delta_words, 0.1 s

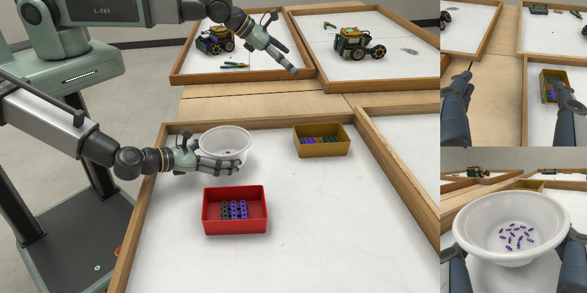R -31 482 640, 85 29 45, 47 0 -88, 107, tips 0 -64 146, 12 63 147, -12 58 147. L 172 327 864, 76 65 2, 3 0 -100, 126, tips 0 75 145, 12 -74 146, -12 -74 147. Camera 524, -5 58 81, 100 8 0

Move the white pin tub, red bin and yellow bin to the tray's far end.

R left 22 away 16 ccw 13 close 15t500505501i500497501m500493501 L right 0t500500500i500500500m500500500
